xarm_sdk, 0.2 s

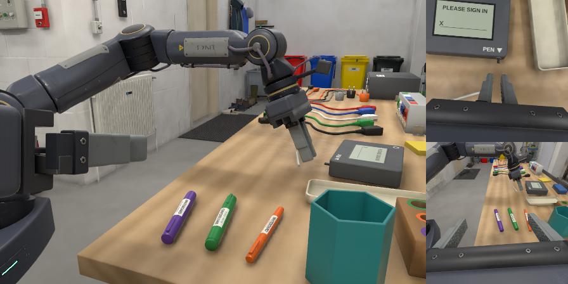R 425 -77 163, 16 95 -27, 99 -15 8, 110. L 649 328 36, 41 -13 -90, -32 -95 0, 13. Camera 599 -316 248, -20 94 -29, 98 21 -1
right.set_servo_cartesian([425.3, -76.6, 163.1, 163.4, -73.4, 97.6])
right.set_gripper_position(850)
left.set_servo_cartesian([648.9, 327.9, 35.9, -179.8, -25.4, -18.5])
left.set_gripper_position(104)

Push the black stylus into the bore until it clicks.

right.set_servo_cartesian([425.1, -76.3, 163.2, 163.1, -73.5, 97.8])
left.set_servo_cartesian([625.5, 336.5, 74.0, -179.9, -25.3, -18.5])
left.set_gripper_position(358)
